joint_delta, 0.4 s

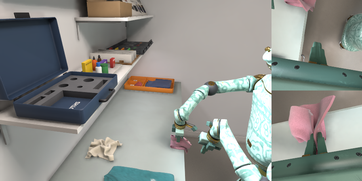R joints 94 -6 -113 51 124 -97 -92, 550 -14 865, 0 -22 -98, 1 98 -22, 6. L joints 47 39 -50 126 91 -114 11, 421 122 909, 22 -28 -93, -97 1 -24, 0. Torso joints 315. Base. Camera 611 1006 1606, 19 -91 -38, -98 -20 0

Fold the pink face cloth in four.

R551567500601519513512501 L501500499500501499501500
